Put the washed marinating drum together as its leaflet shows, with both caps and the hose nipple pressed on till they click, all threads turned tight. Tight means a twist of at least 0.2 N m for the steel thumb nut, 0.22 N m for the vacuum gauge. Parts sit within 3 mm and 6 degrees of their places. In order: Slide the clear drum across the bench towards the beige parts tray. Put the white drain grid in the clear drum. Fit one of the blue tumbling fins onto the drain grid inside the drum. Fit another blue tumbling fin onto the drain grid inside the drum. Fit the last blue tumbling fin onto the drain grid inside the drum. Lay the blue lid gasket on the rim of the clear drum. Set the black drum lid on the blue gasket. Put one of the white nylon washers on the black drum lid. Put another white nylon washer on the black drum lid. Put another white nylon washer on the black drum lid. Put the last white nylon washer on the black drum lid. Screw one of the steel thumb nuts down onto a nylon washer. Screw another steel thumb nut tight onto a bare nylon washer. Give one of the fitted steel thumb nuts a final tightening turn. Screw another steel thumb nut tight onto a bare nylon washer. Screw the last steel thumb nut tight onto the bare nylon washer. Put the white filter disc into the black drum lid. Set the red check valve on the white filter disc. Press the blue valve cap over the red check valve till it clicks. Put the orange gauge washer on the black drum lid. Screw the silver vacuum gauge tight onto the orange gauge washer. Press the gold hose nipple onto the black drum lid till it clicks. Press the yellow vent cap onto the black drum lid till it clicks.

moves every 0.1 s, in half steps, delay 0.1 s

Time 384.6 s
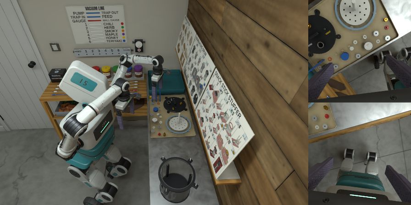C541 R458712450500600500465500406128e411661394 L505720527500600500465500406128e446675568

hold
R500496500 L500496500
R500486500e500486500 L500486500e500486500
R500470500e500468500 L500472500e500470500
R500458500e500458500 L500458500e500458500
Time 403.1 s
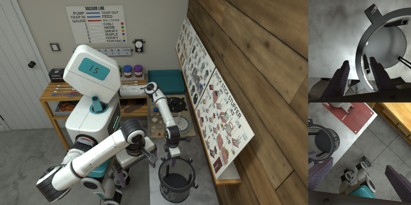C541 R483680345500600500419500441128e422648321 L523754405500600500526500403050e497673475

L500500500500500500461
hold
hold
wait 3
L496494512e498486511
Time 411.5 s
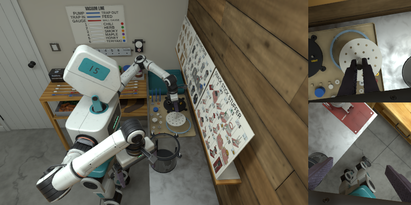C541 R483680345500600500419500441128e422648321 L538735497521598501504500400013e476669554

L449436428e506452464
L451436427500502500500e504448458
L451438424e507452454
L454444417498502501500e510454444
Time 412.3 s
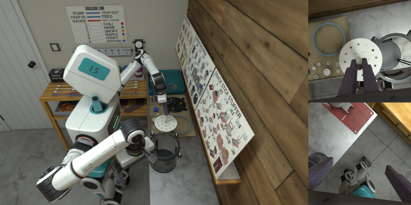C541 R483680345500600500419500441128e422647321 L517710461521598501502501400013e480648532

L484502394498502501500e519482409
L490510402e516490415
L492510415499502498500e511496426
L494508436e508498445
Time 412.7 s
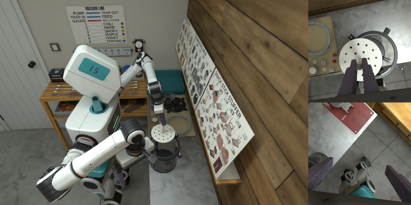C541 R483680345500600500419500441128e422648321 L513709439520598501501501400013e483644512

L496506459497502500500e505500465
L498502480
hold
hold
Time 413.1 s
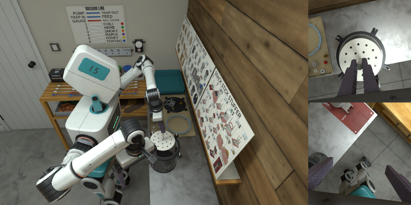C541 R483680345500600500419500441128e421648321 L512711428521598500499500400013e485644503

hold
L506518501
L511538502
L511550502
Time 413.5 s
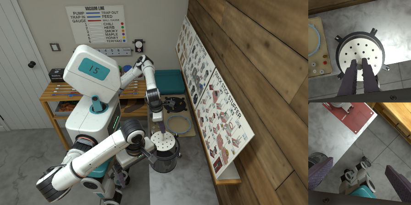C541 R483680345500600500419500441128e421648321 L512712428521598499499500400013e485644503

L508554501
L503560500
L500562500e513516494
L500562500e511514492
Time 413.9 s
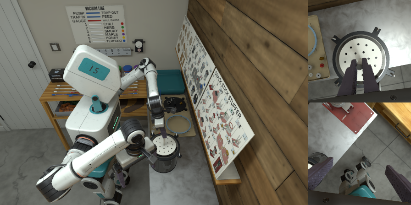C541 R483680345500600500419500441128e421648321 L514724429521598500499500400013e489649503

L500562500e514518492
L498564501e516522491
L502580503e520532491
L508580504e521532488
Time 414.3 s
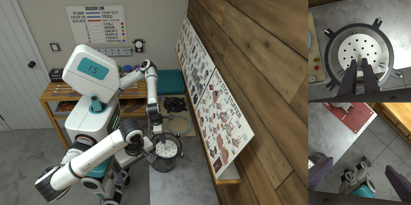C541 R482680345500600500419500441128e421647321 L513736428523597499499499400014e491652501

L502572503
L504560499
L506560501
L511562502
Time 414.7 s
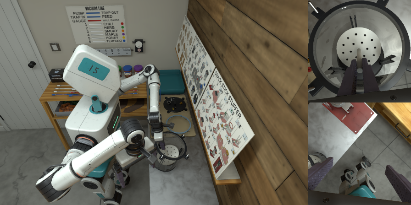C541 R483680345500600500419500441128e421647321 L513751428521598500499500400013e495657498

L522564504
L520538501
hold
hold
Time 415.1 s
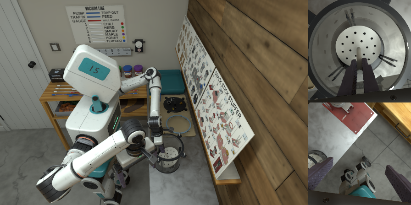C541 R483680345500600500419500441128e422647321 L512759428519598500499500400013e497661497

hold
L508508501
L501500502
L497494500
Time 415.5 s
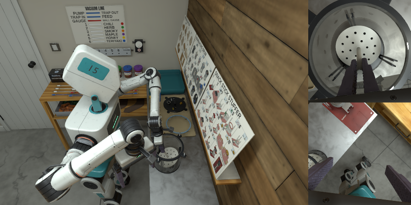C541 R483680345500600500419500441128e421648321 L512759428519598500499500400013e497661497

L493490497
L492488496
L493490497
hold
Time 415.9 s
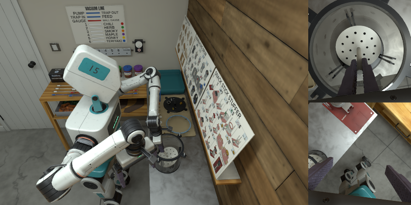C541 R483680345500600500419500441128e422647321 L511757428521598500499500400013e496660497

hold
L500498500
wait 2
L502498499501500504500
L504498499501500509500
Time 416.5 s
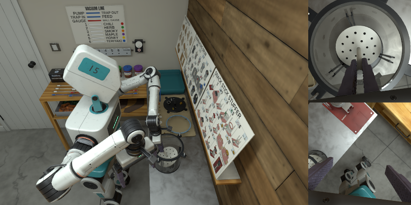C541 R483680345500600500419500441128e421647321 L511757428521598500499500400013e496660497

L507498500500500514500
L510500500500500517500
L513500501500500517500
L514502500500500517500
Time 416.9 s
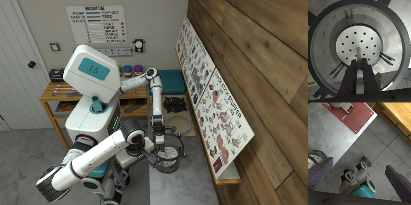C541 R483680345500600500419500441128e421647321 L512756428510599500499500400013e498663498

L513504498500500517500
L513508501500500517500
L513510501501500519500
L514510500499500520500
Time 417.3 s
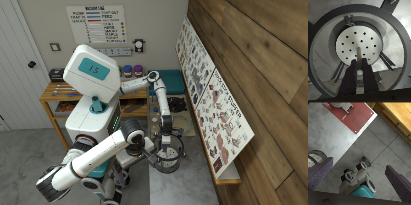C541 R483680345500600500419500441128e421647321 L515757428496600500499500400013e501670498

L513512498500500517500
L512512499499500513500
L507510500500500510500
L506508501500500507500
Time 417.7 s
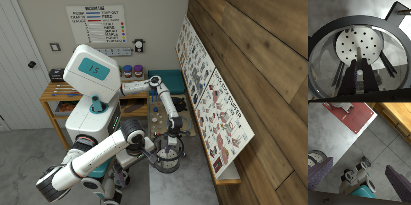C541 R484680345500600500419500441128e421647321 L518760428482598500499500400013e503677496

hold
hold
hold
L500500500e498492494
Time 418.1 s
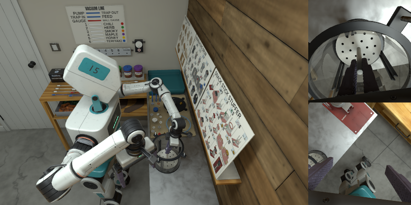C541 R483680345500600500419500441128e421647321 L519761428479598500499500400013e503679495

L500506500
L502508499
L500508500
L500508500
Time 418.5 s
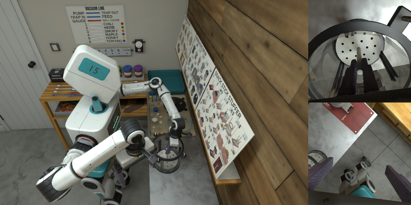C541 R483680345500600500419500441128e421648321 L519762428479598500499500400013e503678494

L499510498
L499508498
L500500500
hold
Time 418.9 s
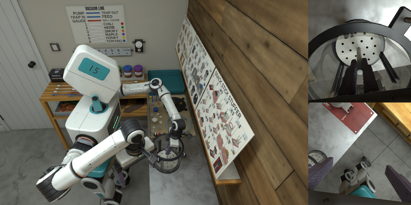C541 R483680345500600500419500441128e421648321 L519763428479598500499500400013e503679494

hold
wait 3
L500500500500500500517
hold
hold
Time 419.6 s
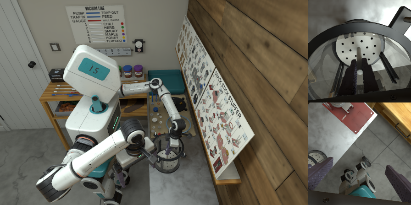C541 R483680345500600500419500441128e421648321 L519763428479598500499500400013e503679494

hold
hold
hold
L500470500
L500438500
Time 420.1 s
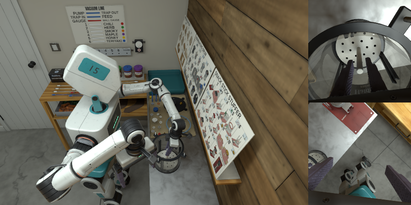C541 R483680345500600500419500441128e421648321 L519763428479598500499500400030e503679494

L499418498
L497414500501498502510
L493418500504486499500
L484432502505472497500e482450505
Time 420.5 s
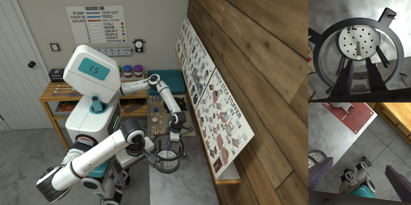C541 R483680345500600500419500441128e421648321 L519747428479598500500500400030e501672495

L473462504508454494500
L466490504511438492500
L463504504510432490500
L463506504510432490500
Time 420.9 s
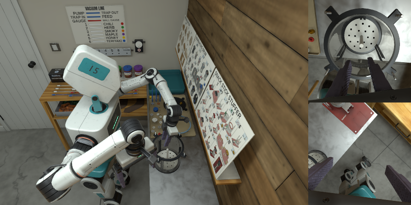C541 R483680345500600500419500441128e421648321 L513738428484599500533505406040e497662498

L463504504509432491500e473456504
L462504502506430491500e471454501
L462504502506430491500e470456499
L463504504504432492500e468456496
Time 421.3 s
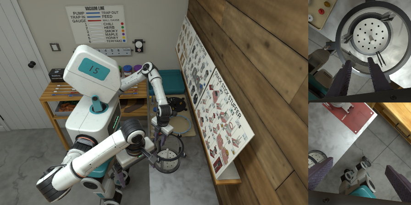C541 R483680345500600500419500441128e422648321 L505739429492600500576506436040e492652499

L468504503501438492500e467460494
L472504502500446493500e468466493
L478502503501458494500
L484500502500472497500
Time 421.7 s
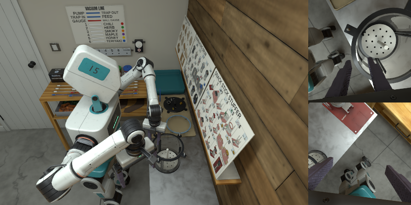C541 R483680345500600500419500441128e422648321 L498740430498600499598501478040e484643498

L493500500500486500500
hold
L500500500
hold
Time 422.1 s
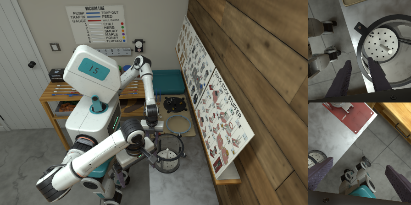C541 R483680345500600500419500441128e422648321 L496740430500600500600500492040e482641497

L500504500
L500520500
L500540500
L500548500
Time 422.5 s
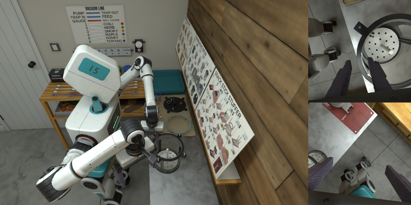C541 R483680345500600500419500441128e421648321 L496743430500600500600500491040e483642497

L500548500
L499540498
L500528500
L500514500
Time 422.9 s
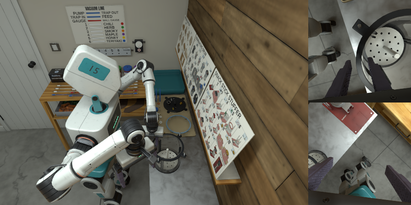C541 R483680345500600500419500441128e421648321 L496753430500600500600500491040e486645493

hold
hold
L500500500500500500460
hold
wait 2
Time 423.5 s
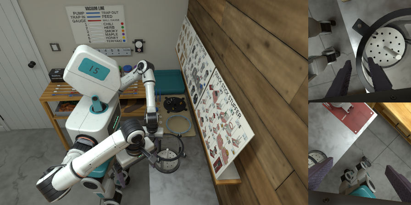C541 R483680345500600500419500441128e421648321 L495754430500600500600500491040e486646493

hold
L498500501500500500500
hold
hold
L486494505500504500500
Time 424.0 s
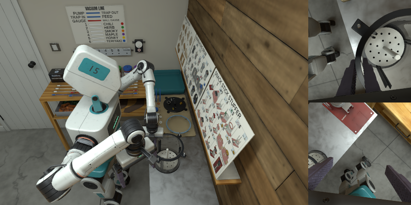C541 R483680345500600500419500441128e421648321 L496754430500600500600500492016e486646493

L474492508500508500500
L472494505
L480500502500502500500
L488500501
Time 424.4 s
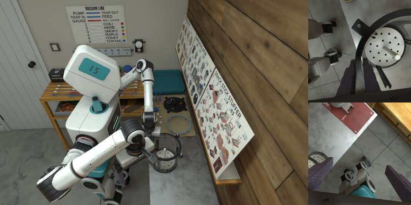C541 R483680345500600500419500441128e422648321 L491754431500600500599500488016e485644494

hold
hold
hold
L496500501500500500520
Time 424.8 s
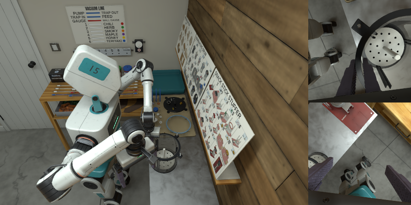C541 R484680345500600500419500441128e422648321 L491754431500600500599500488016e485644493

hold
hold
hold
hold
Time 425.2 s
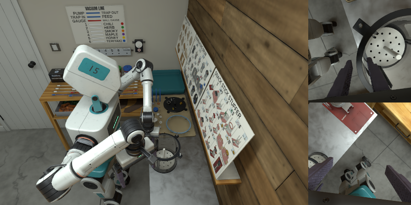C541 R483680345500600500419500441128e421648321 L490754431500600500599500488036e484644493

hold
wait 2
L500470500e489486508
L501440502e481478521
L500426510e478476535
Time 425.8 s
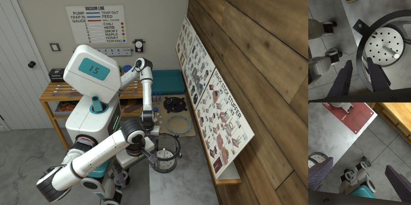C541 R484680345500600500419500441128e421648321 L490749431500600499599500488036e483643494

L500426524501500502486e477478548
L501444558
L501470588500498500500
L502484604500496500500
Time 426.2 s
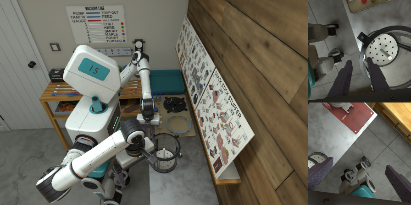C541 R483680345500600500419500441128e421648321 L490735440500600499599500488029e478638506

L502488606503496500500
L503492605503496500500e477528607
L502494604e482550613
L502498606503496500500e480566614
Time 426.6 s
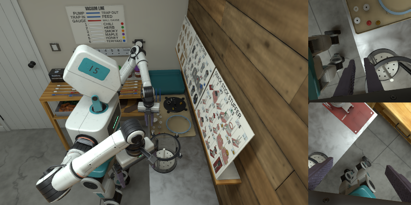C541 R483680345500600500419500441128e421648321 L491733463500600499600500491022e473641530

L503502608503496500500e473580612
L503506608503496500500e465590603
L503508608503496500500e456592590
L503508608503496500500e446592580
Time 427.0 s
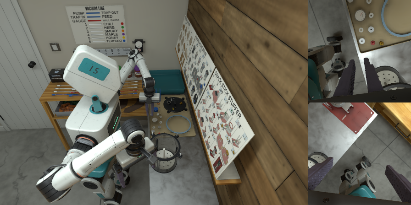C541 R483680345500600500419500441128e421648321 L491733487500600498600500494022e466659556

L503512608e444598566
L504514607504496499500
L504516607
L503514608503496500500
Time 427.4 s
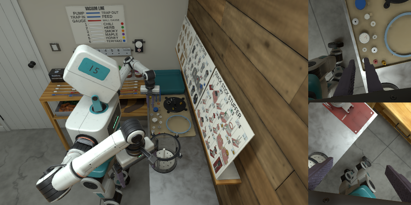C541 R483680345500600500419500441128e421648321 L492736510500600498600499496022e453681572

L503514608503496500500
L503516608503496500500
L503516608504496502500
L504516607504496502500e455538502
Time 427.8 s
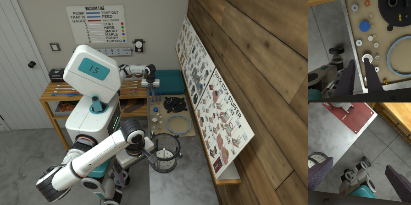C541 R483680345500600500419500441128e421648321 L492739534500600498600500499022e439701576

L503516608504496499500e450520501
L501516609504496499500e454510501
L503514608503496500500e466500500
L504514607503496500500e471488501
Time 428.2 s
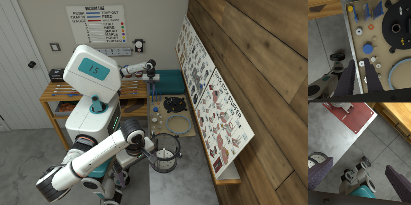C541 R483680345500600500419500441128e421648321 L492743557500600498600500502022e428707577

L503514605e477478502
L503514598504498499500e484478502
L504512585504496499500e491478501
L503508564e494476502
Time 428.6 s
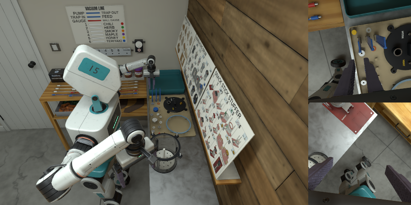C541 R483680345500600500419500441128e421648321 L493746578500600499600500504022e422704577

L504506544e501482502
L503502522e498488501
Le500496500
hold
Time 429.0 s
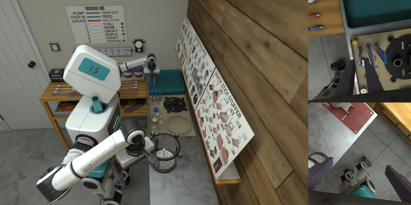C541 R483680345500600500419500441128e421648321 L493747586500600500600500505022e422700577

hold
L501518502
L501534502
L498538501
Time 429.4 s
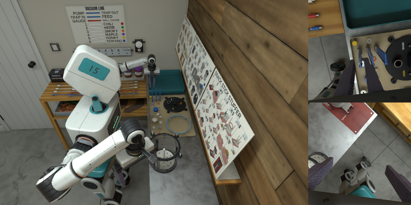C541 R483680345500600500419500441128e421648321 L493749586500600500600500505022e422700577

L498536501
L500532500
L500524500
L500512500
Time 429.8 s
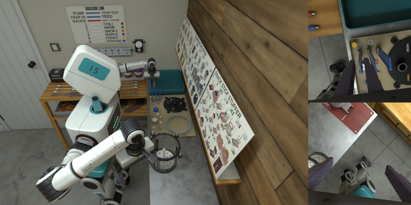C541 R483680345500600500419500441128e421648321 L493757587500600500600500505022e420700577

hold
hold
L500500500500500500478
hold
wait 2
